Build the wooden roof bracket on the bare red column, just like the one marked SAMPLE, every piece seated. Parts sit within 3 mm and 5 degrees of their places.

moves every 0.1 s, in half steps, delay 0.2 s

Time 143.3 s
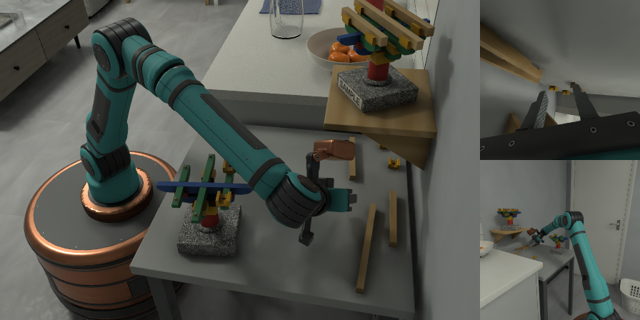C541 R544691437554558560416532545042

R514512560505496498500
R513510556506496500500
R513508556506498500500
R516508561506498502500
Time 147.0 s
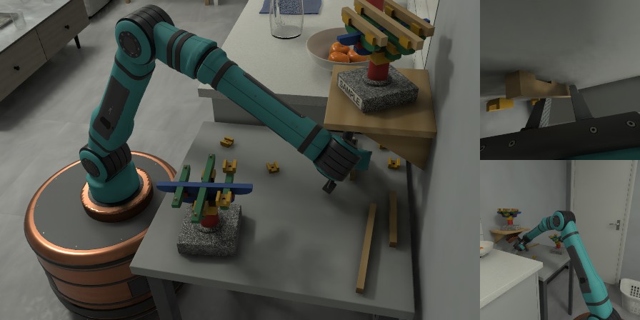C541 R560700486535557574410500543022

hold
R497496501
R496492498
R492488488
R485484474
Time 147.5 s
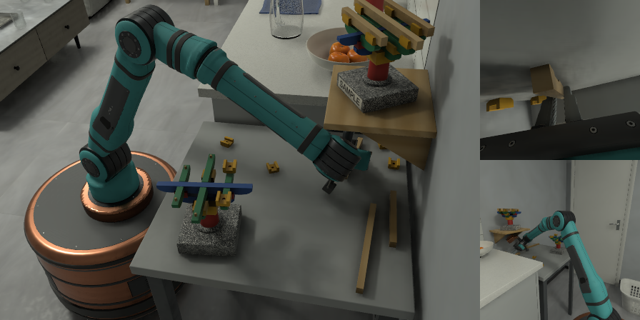C541 R560700486535557574410500543013

R483484469
hold
R494492489
hold
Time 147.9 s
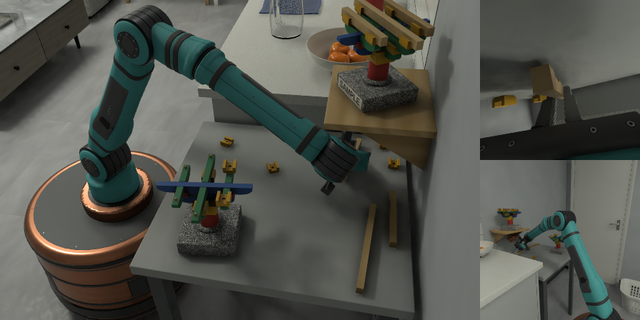C541 R558699483535557574410500543013

hold
hold
R485498489
R472500475500502500500
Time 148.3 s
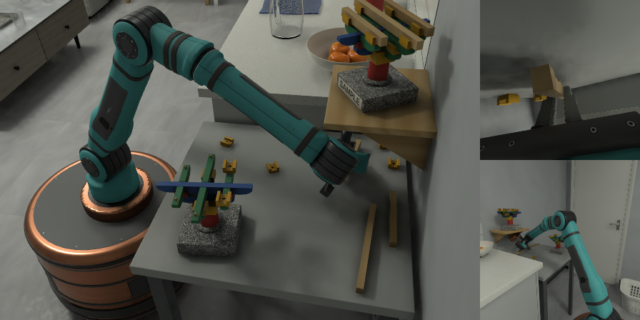C541 R558698481535557574410500543013

R458502461
R451502456503504499500
R450502453502504501500
R454502455502506501500
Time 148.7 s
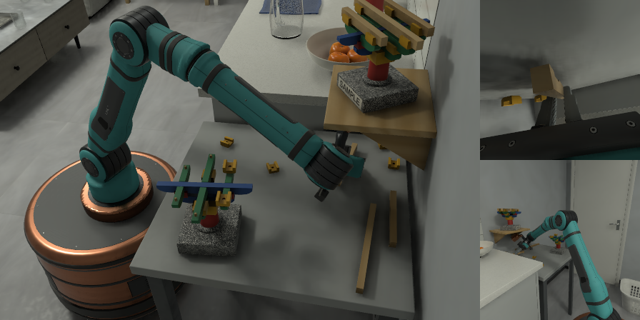C541 R552699476536557574410500544013

R459500454
R465498455501506503500
R469494450500506504500
R473490445500508506500
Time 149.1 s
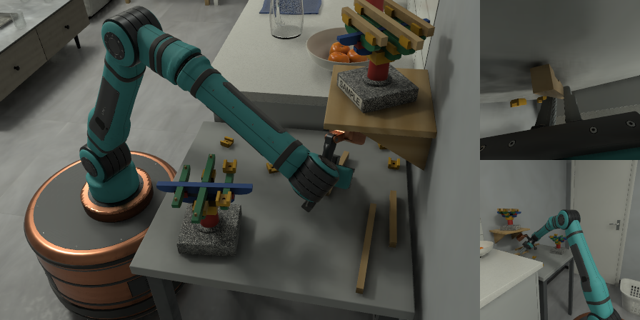C541 R546699469538556573411499546013

R478486434499508508500
R480480424498510510500
R483474412498514510500
R486468405497518512500
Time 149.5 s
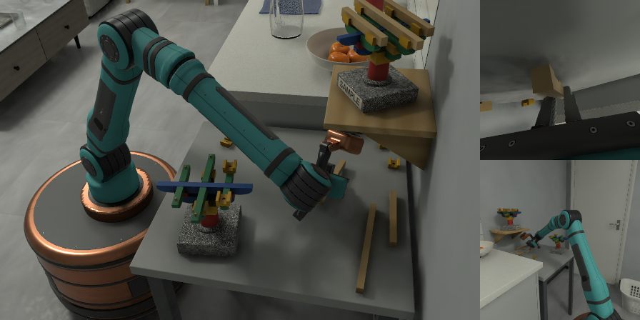C541 R542698458539558572414495551013

R485456396497526512500
R485448392496532514500
R482438395496540514500
R480432405497544512500
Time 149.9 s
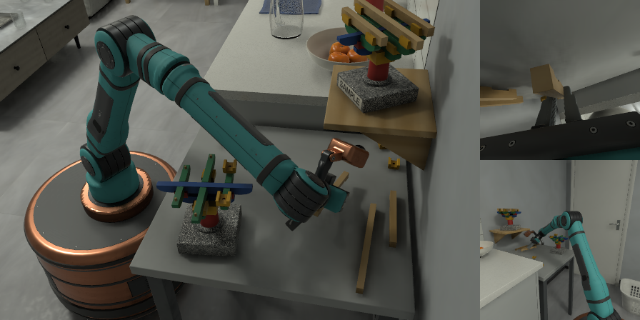C541 R540693444542561567420491559013

R480428418496548509500
R479428432495550507500
R480428446495552507500
R477430458495552507500
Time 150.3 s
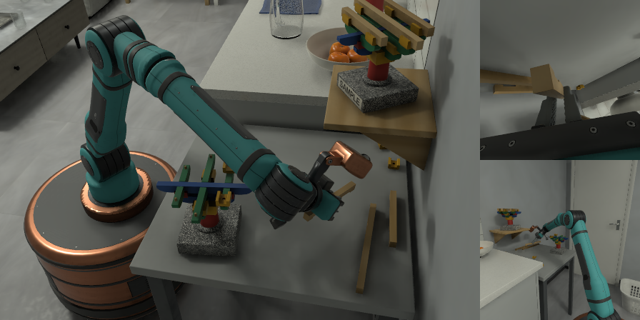C541 R536682427554566553440486579013

R477436466494552504500
R474442474494552504500
R471448481495552502500
R469452487495552502500
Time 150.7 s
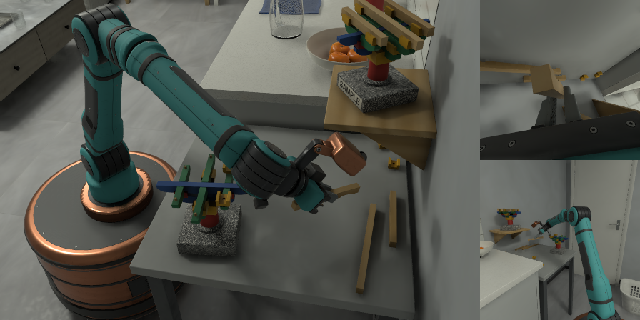C541 R532672420565569534465487593013

R466458492496552500500
R463462495496552500500
R462466497496552500500
R459468500496552500500
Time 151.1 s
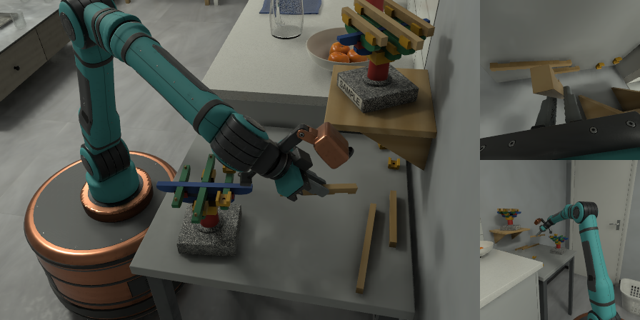C541 R528666418570570515490488599013

R459472500494552500500
R456474501494550498500
R455476503494550498500
R454478502494550498500
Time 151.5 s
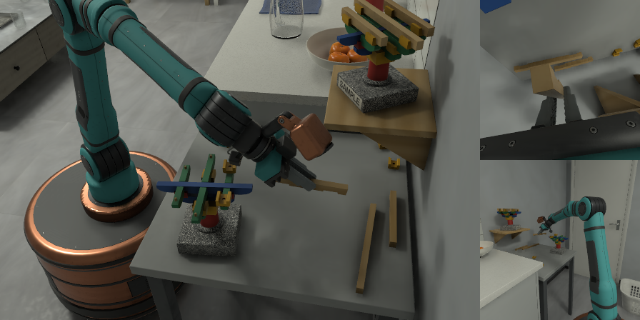C541 R522661418572570493519490598013

R453480504494552500500
R451480503494550500500
R454480502494548500500
R454484502494546498500
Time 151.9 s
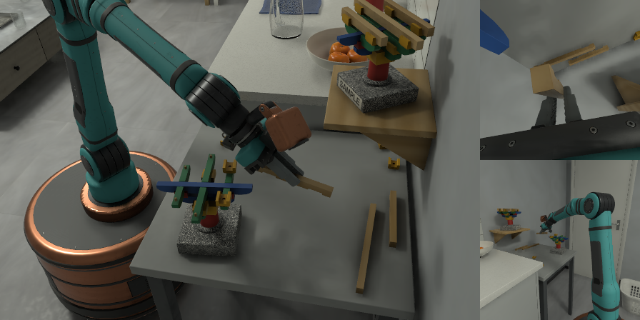C541 R515658418567568472545492589013

R458484502494544498500
R458486502494540498500
R460484503496538498500
R459486504496538498500
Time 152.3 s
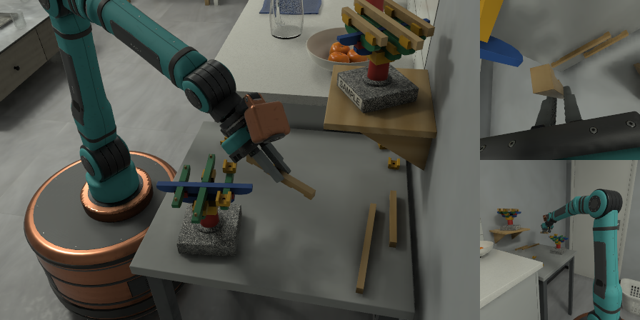C541 R507656418558567453567494574013

R460484503496538498500
R457486504494538500500
R457488504494540500500
R453486504494544500500
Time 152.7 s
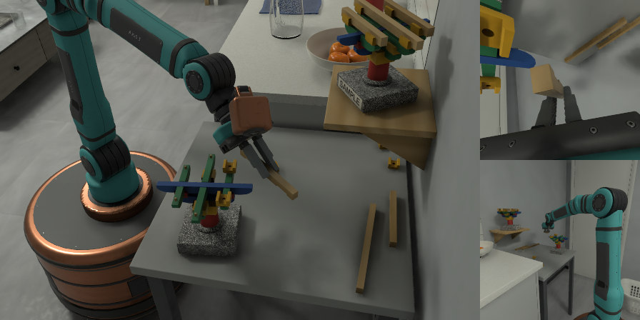C541 R500654418546565440582495557013

R449482502492546499500
R446482503491550501500
R446484503491550501500
R446486503491552501500
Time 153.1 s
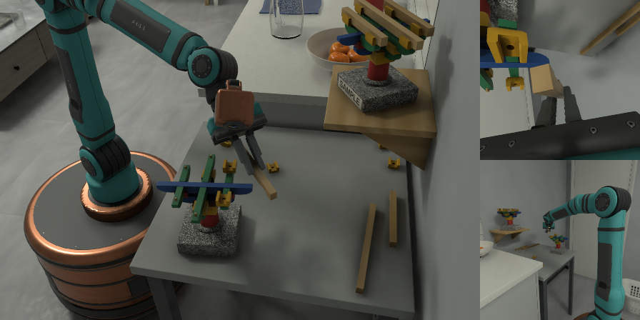C541 R494652418533563429592496539013

R446488505490550502500
R446490505492550503500
R452494506492544503500
R459498504494538504500
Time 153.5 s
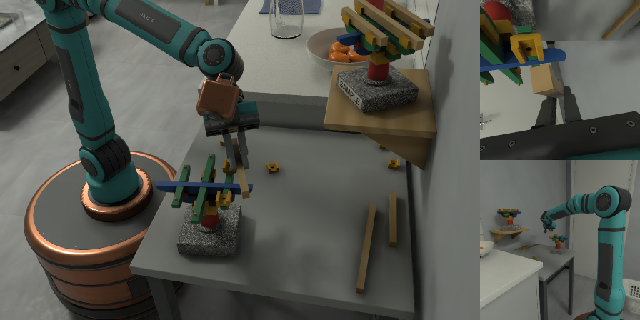C541 R485651419511559420599497512013

R471508503495526502500
R481516503497516501500
R490516502
hold
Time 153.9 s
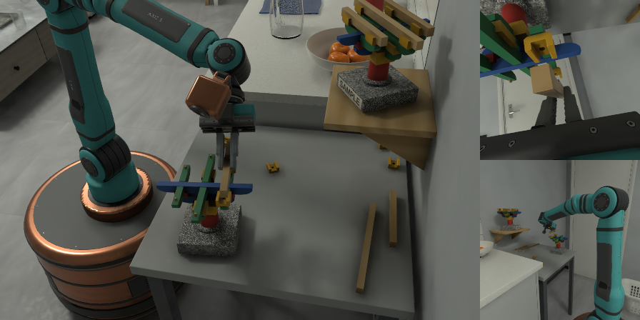C541 R479651419494556417600499492013

hold
R498498504
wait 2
R499508502
R499518502
